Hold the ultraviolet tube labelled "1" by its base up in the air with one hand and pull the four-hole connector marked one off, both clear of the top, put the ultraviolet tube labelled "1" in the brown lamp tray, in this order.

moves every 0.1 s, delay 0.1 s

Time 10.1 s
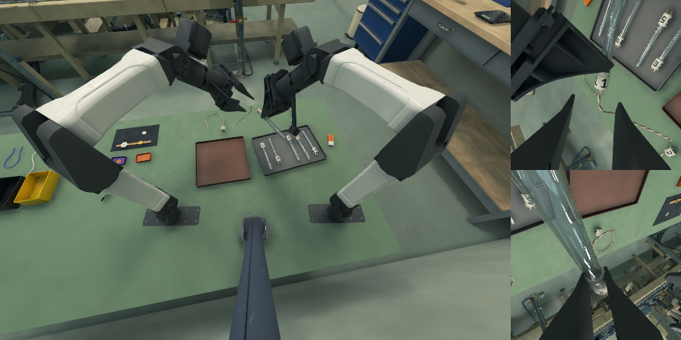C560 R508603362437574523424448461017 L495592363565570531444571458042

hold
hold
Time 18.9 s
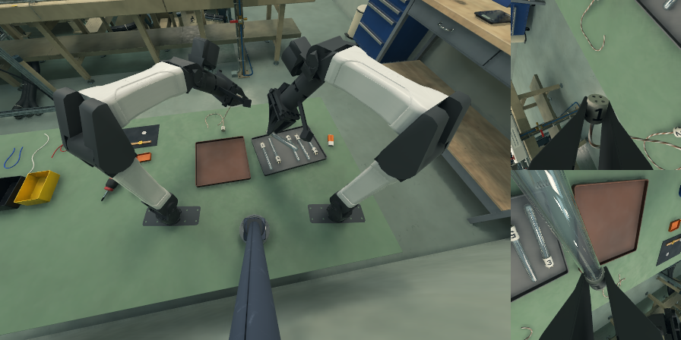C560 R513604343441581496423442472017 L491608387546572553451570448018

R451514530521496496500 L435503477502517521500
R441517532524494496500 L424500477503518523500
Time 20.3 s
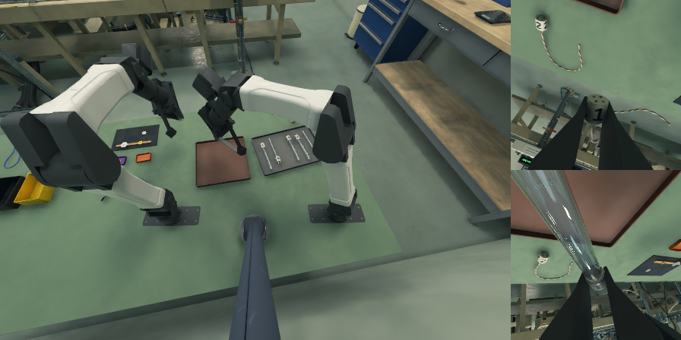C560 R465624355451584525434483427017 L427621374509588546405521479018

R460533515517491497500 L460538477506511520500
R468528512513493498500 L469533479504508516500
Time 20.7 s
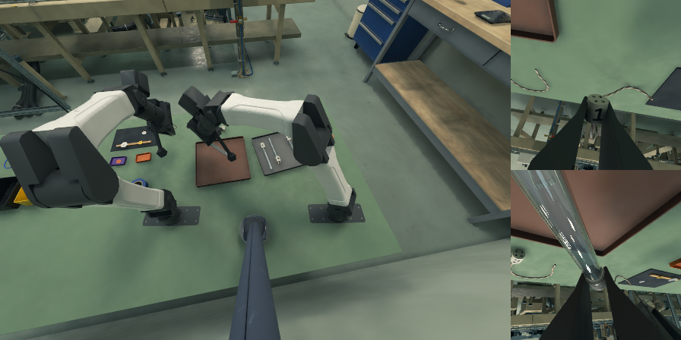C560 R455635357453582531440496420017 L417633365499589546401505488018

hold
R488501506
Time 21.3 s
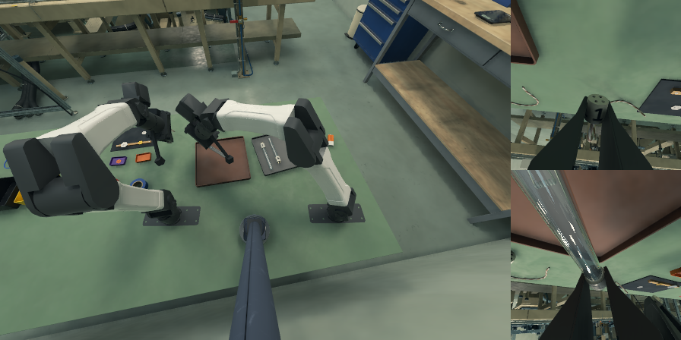C560 R452638358453581534442500419017 L414638362496588546400500491018

R497540497491498503500 L497538500492501502500
R500549496490498502500 L497547499490501502500
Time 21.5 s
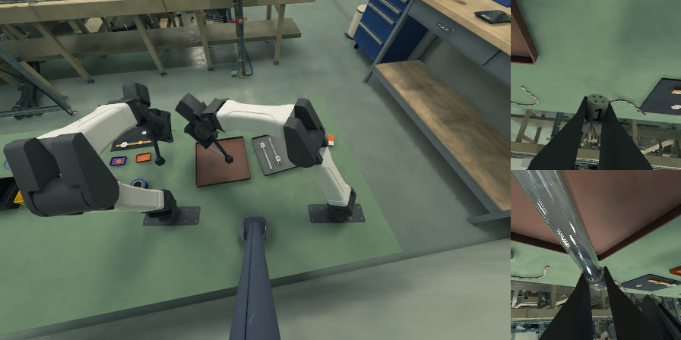C560 R452638359451581533442499418017 L414639363496588547400500491018

R503550498492500500500 L497545498
R503544500494501499500 L497537498495501501500
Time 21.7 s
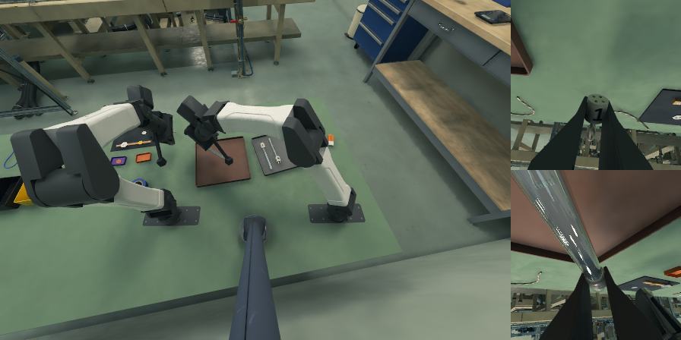C560 R451642357450581530444495417017 L414644362496591542400500491018

R501534501 L497527500
R499525501498501501500 L498521501500501502500
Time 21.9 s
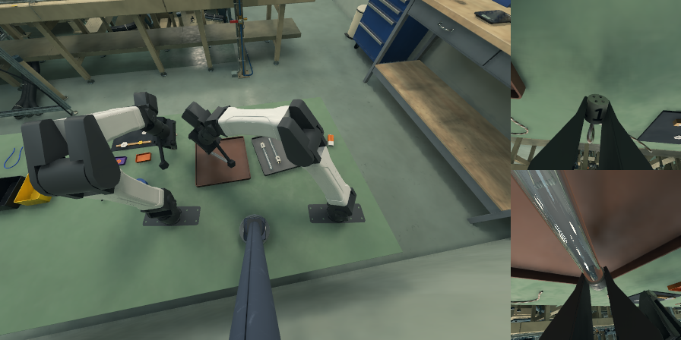C560 R453649357451583527444493418017 L414650361497593537400500491018

R499520501498501501500 L498517500
R501519500498501500500 L499515498499501501500
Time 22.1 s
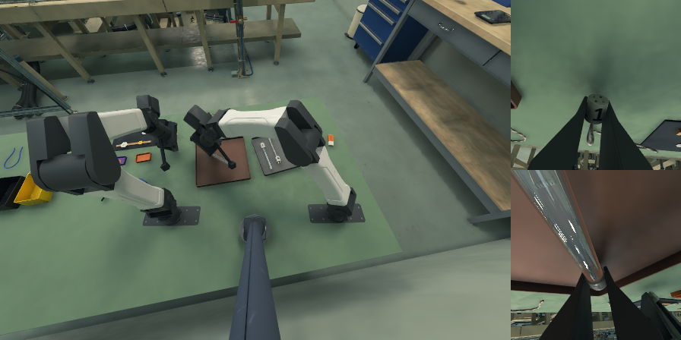C560 R453651357451583526444493418017 L414653361497593537400500491018

hold
R502517500
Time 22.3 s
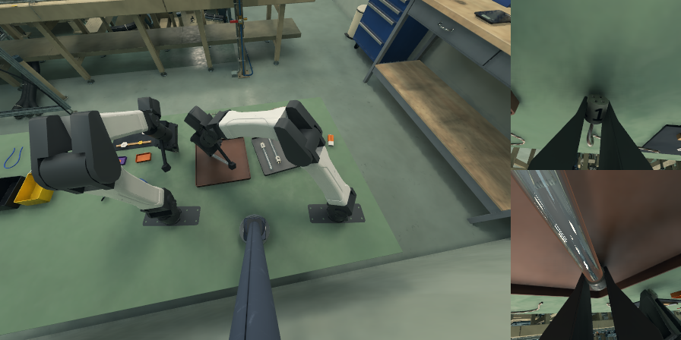C560 R453652357451583526444493418017 L414654361497593537400500491018

hold
hold
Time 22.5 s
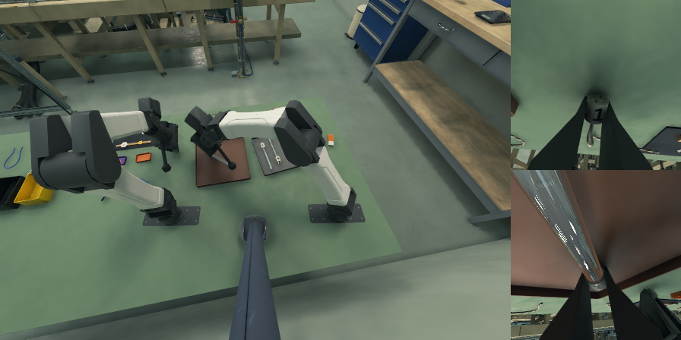C560 R453652357451583526444493418017 L414655361497593537400500491018

R502515500498501499511 L499508499499501501510
hold
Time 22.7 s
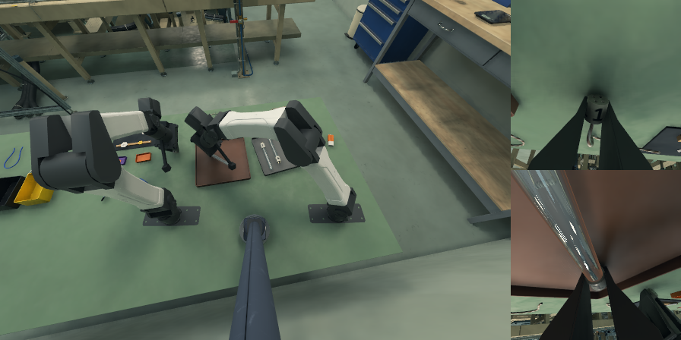C560 R453652357450583526444493418017 L414655361497593537400500491018

hold
hold
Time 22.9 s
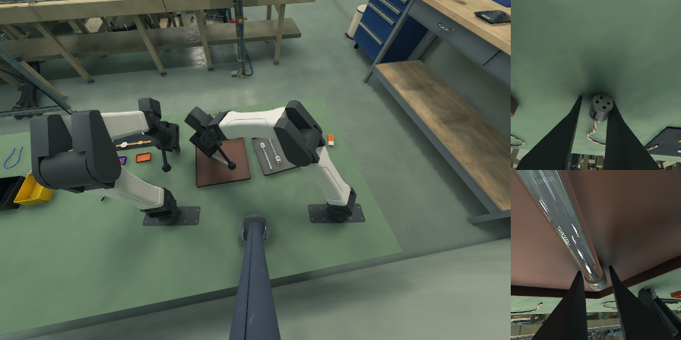C560 R452652357450583526444493418028 L414655361497593537400500491028

R502511500 L499505498
R501492500499501501500 L498492500500501501500
R500470499499501502500 L498477501
R503454497 L498463497
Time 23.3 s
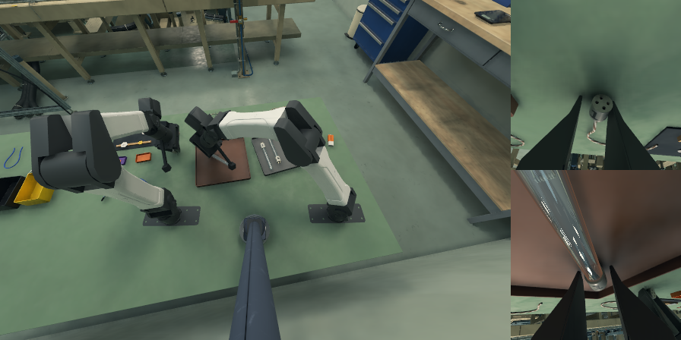C560 R453652357450583526444493418028 L414655361497593537400500491028

R508440493499501501512 L499448492499501501512
R516431486499501500500 L498436485500501501500
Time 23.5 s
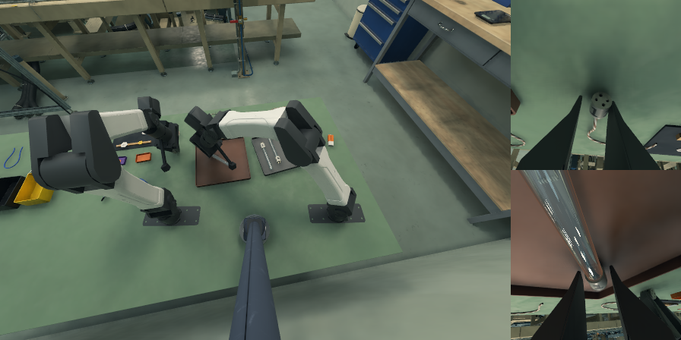C560 R453651357452584526444493418032 L414652360497593536400500491028

R525429479499501500535 L499434475498501501538
R529432477500501500500 L499440471498500500500
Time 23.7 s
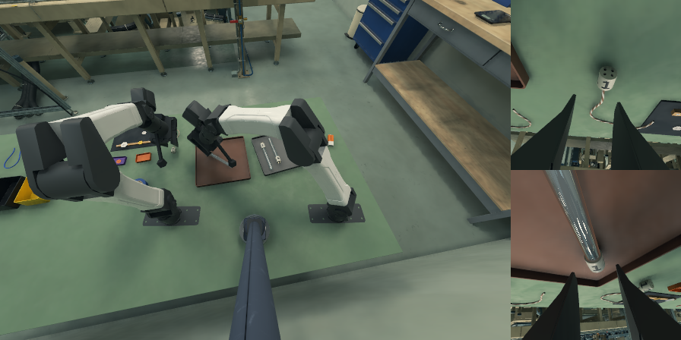C560 R454644356451584526444492418051 L413643361496592539400499492051

R528440478500501500500 L499449472497500500500
R523459481 L499464477497500500500
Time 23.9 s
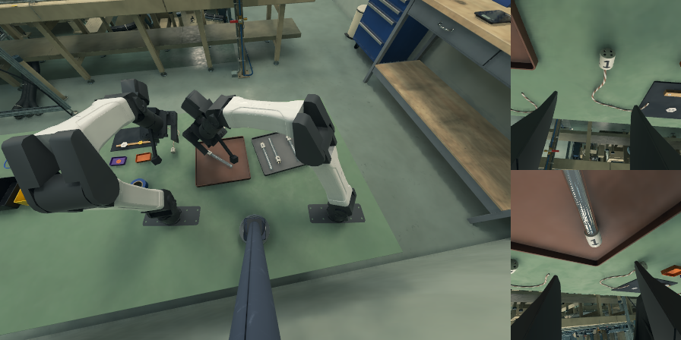C560 R457633354450582526444492418075 L413635359496591540400499491074

R519479484 L500477484
L500487489
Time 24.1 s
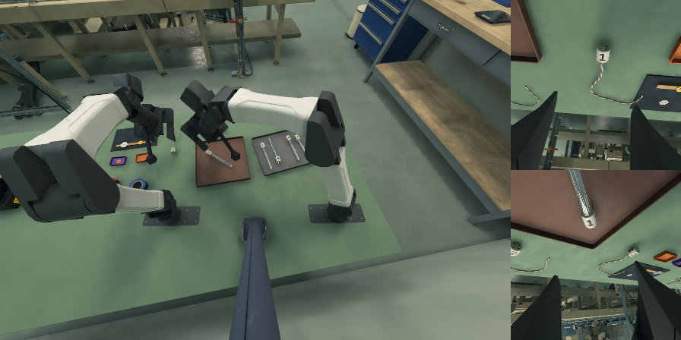C560 R459626352448581527444492418075 L413630356495592540400499491074

hold
hold
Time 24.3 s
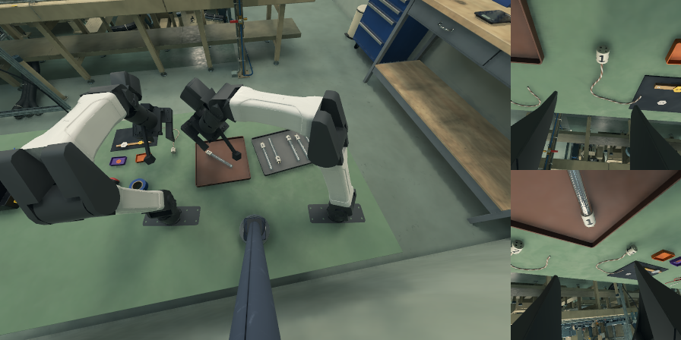C560 R460625351449582527444492418075 L413629355496592538400499491074

hold
hold
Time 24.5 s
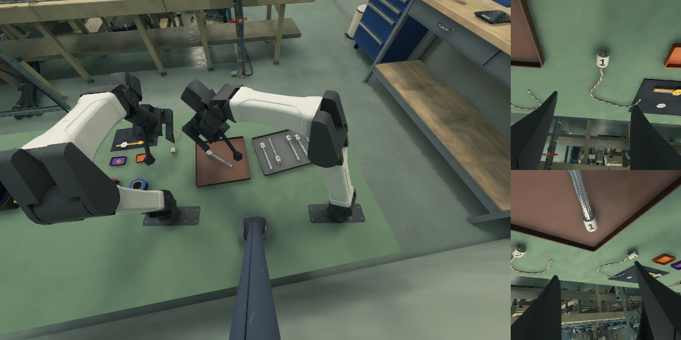C560 R461626351450583526444492418075 L414629354496593537400499491074

hold
hold
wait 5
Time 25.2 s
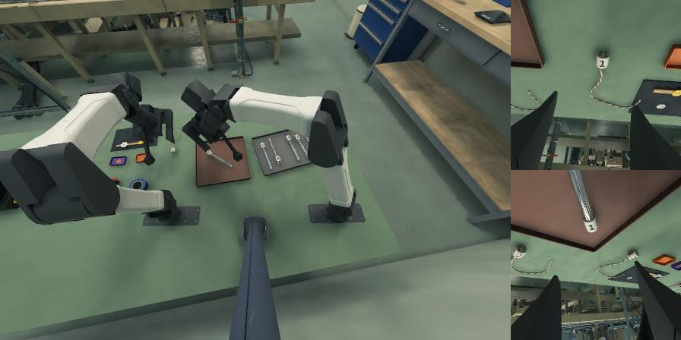C560 R461626351450583526444492418075 L414629354496593537400499491074

hold
hold
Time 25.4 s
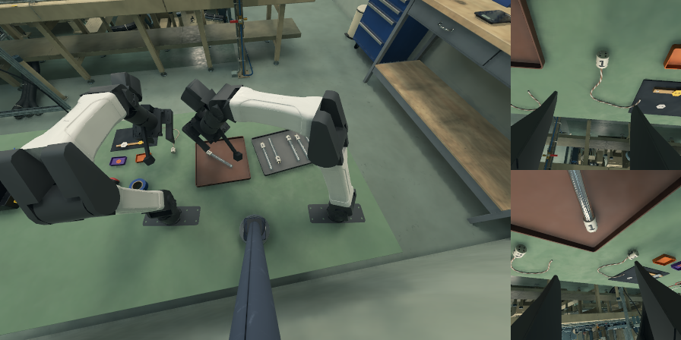C560 R461626351450583526444492418075 L414629354496593537400499491074

hold
hold
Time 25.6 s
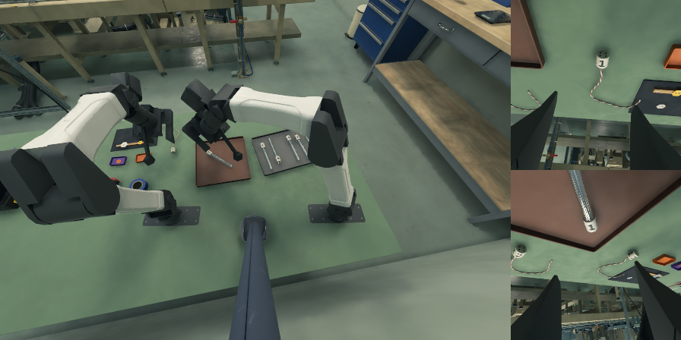C560 R461626351450583526444492418075 L414629354496593537400499491074

hold
hold
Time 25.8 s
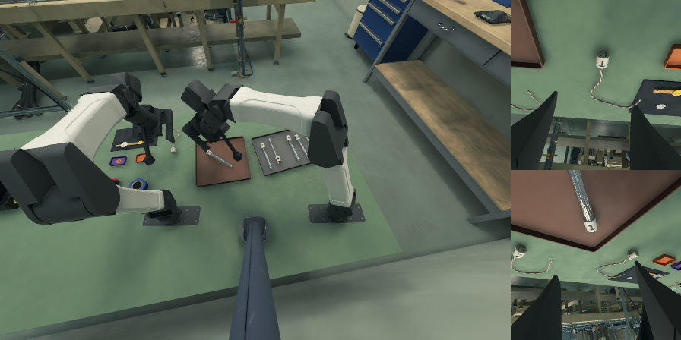C560 R461626351450583526444492418075 L414629354496593537400499491074

hold
hold
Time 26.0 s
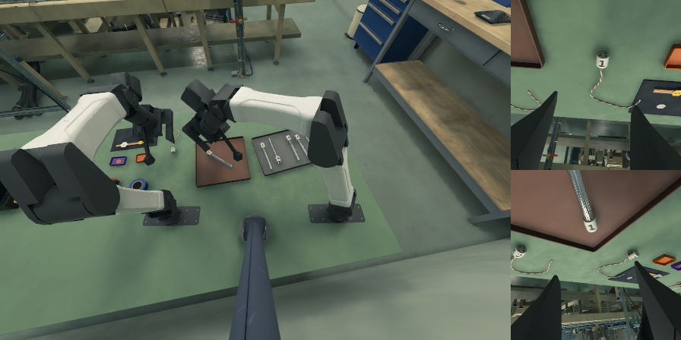C560 R461626351450583526444492418075 L414629354496593537400499491074

hold
hold
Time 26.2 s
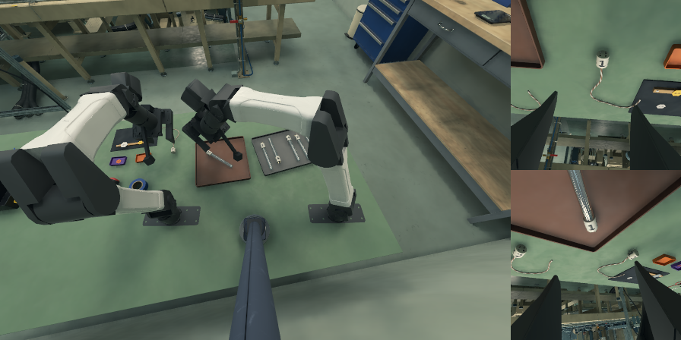C560 R461626351450583526444492418075 L414629354496593537400499491074

done
